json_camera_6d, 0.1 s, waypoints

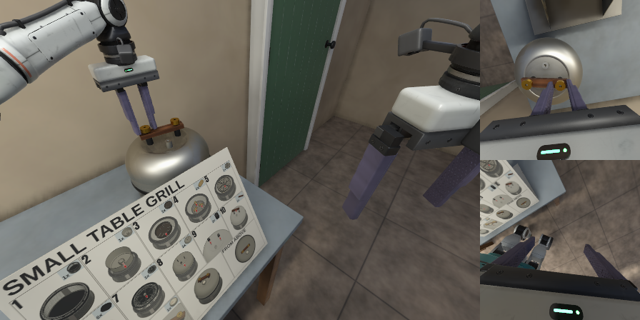R 230 62 300, 0 77 63, 99 -10 12, 128. L -260 -91 553, 0 77 64, -73 44 -53, 34. Base. Camera 550, 0 -77 -63
{"right": {"position": [0.230, 0.062, 0.300], "rotation": [-0.158, -0.627, 0.763, 0.987, -0.101, 0.121], "gripper": 0.128}, "left": {"position": [-0.260, -0.091, 0.553], "rotation": [0.689, 0.461, -0.560, -0.725, 0.439, -0.530], "gripper": 0.034}, "base": [0.000, 0.000, 0.000]}

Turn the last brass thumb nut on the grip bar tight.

{"right": {"position": [0.230, 0.062, 0.300], "rotation": [-0.150, -0.625, 0.766, 0.989, -0.099, 0.113], "gripper": 0.128}, "left": {"position": [-0.260, -0.090, 0.553], "rotation": [0.988, 0.097, -0.122, -0.156, 0.623, -0.766], "gripper": 0.034}, "base": [0.000, 0.000, 0.000]}
